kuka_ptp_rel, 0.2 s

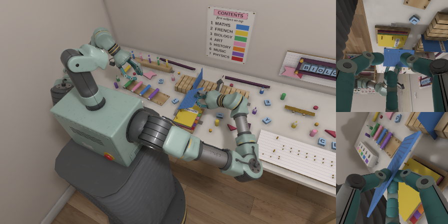R joints 20 58 -19 114 -90 70 -78, 440 -199 162, 23 87 -44, 2 -46 -89, 1, tips 0 -10 147, 6 5 146, -7 5 146. L joints 66 45 -40 131 -115 109 83, 381 107 272, 6 -57 -82, 82 50 -29, 29, tips 0 23 147, 19 -11 147, -20 -11 147. Torso joints 366. Base. Camera -272 -497 996, 52 36 -77, 46 -88 -10

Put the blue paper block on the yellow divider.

R: PTP_REL {A1 -7.07, A2 -3.69, A3 3.32, A4 -3.65, A5 7.16, A6 0.11, A7 -9.98}
R: GRIP(0.0)
L: GRIP(29.8)
